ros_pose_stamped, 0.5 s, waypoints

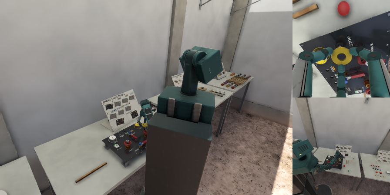R 488 352 127, 0 0 -100, -95 -30 0, 47, tips 0 -32 152, 27 16 152, -27 16 152. Base. Camera -569 -42 899, 85 32 -42, 36 -93 4
pose: {position: {x: 0.4881, y: 0.3520, z: 0.1271}, orientation: {x: 0.807, y: -0.590, z: -0.001, w: 0.002}}
gripper: {position: 0.0468}
thumb: {thumb_x: 0.0000, thumb_y: -0.0319, thumb_z: 0.1520}
index: {index_x: 0.0273, index_y: 0.0158, index_z: 0.1519}
middle: {middle_x: -0.0274, middle_y: 0.0158, middle_z: 0.1522}
base: {forward: 0.0000, left: 0.0000, turn_left: 0.000}

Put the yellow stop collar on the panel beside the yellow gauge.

pose: {position: {x: 0.4995, y: 0.3481, z: 0.1053}, orientation: {x: 0.804, y: -0.594, z: 0.000, w: 0.001}}
gripper: {position: 0.0323}
thumb: {thumb_x: 0.0000, thumb_y: -0.0243, thumb_z: 0.1496}
index: {index_x: 0.0169, index_y: 0.0101, index_z: 0.1483}
middle: {middle_x: -0.0181, middle_y: 0.0100, middle_z: 0.1492}
base: {forward: -0.0001, left: 0.0000, turn_left: 0.000}
